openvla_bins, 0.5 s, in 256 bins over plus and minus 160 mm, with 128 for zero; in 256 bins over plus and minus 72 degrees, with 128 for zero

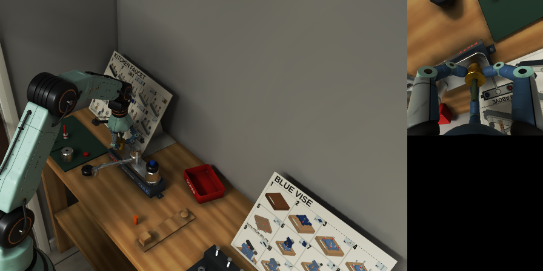R -326 32 1553, -10 77 63, 27 -59 76, 30, tips 0 -23 132, 20 11 132, -20 11 132. Base. Camera 1125, 11 -77 -63

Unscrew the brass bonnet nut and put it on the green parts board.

129 128 128 139 46 62 27 128 128 128 128 128 128 128 128 128 128 128 128
